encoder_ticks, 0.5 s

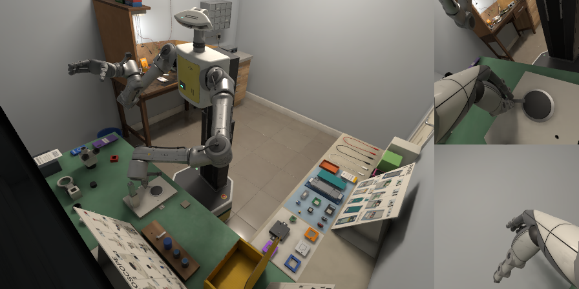R joints 45 17 -39 129 -26 -74 126, 612 -4 554, 66 75 4, 71 -65 27, 104, tips 9 -10 133, 25 112 135, 7 113 135, -11 113 131. L joints 45 59 -59 101 105 -65 -73, 540 243 52, 1 -1 -100, 34 94 0, 2, tips 17 -41 134, 25 -57 135, 6 -60 135, -11 -47 60. Torso joints 791. Base. Camera 792 1044 956, -52 -59 -62, -78 62 7
2559,2244,1609,3514,1750,1207,3482,104,9,-10,133,25,112,135,7,113,135,-11,113,131,2565,2719,1373,3192,3245,1311,1221,2,17,-41,134,25,-57,135,6,-60,135,-11,-47,60,791,0,0,2048

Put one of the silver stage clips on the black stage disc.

2561,2244,1610,3514,1751,1206,3482,104,9,-10,133,25,112,135,7,113,135,-11,113,131,2561,2710,1364,3178,3240,1319,1211,0,13,-49,131,24,-53,133,7,-55,133,-11,-46,60,790,0,0,2048
